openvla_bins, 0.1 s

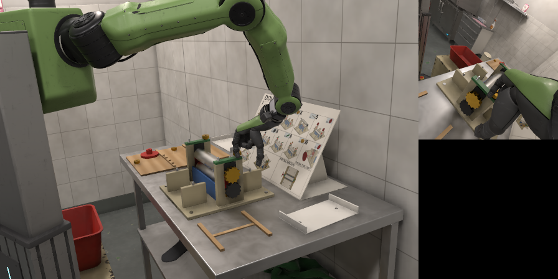R 108 51 1097, -3 93 35, -70 -27 66, 43, tips 15 4 124, 16 81 126, 7 44 74, -10 40 66. Base. Camera 533, -6 -96 -28

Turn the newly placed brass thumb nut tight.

128 126 134 127 130 124 126 128 128 128 128 129 128 128 128 128 128 128 128 128 128 128
